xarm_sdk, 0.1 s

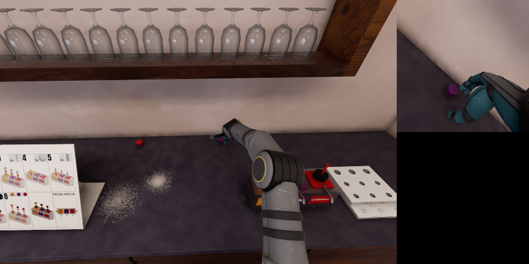R 707 -2 62, 15 -2 -99, 98 -11 15, 48, tips 12 9 104, 18 69 105, 3 70 105. Base. Camera 26 155 662, 78 -3 -63, -4 -100 0
arm.set_servo_cartesian([707.2, -2.2, 62.3, 171.3, 0.1, 83.4])
arm.set_gripper_position(505)
arm.move_thumb(12.3, 8.8, 104.1)
arm.move_index(18.1, 69.0, 105.3)
arm.move_middle(3.5, 69.5, 105.1)
base.move(0.0, 0.0, 0.0)

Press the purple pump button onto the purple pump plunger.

arm.set_servo_cartesian([744.2, -2.5, 64.9, 171.3, 0.0, 83.4])
arm.set_gripper_position(508)
arm.move_thumb(12.4, 8.5, 104.1)
arm.move_index(18.1, 69.2, 105.3)
arm.move_middle(3.5, 69.7, 105.1)
base.move(0.0, 0.1, 0.0)
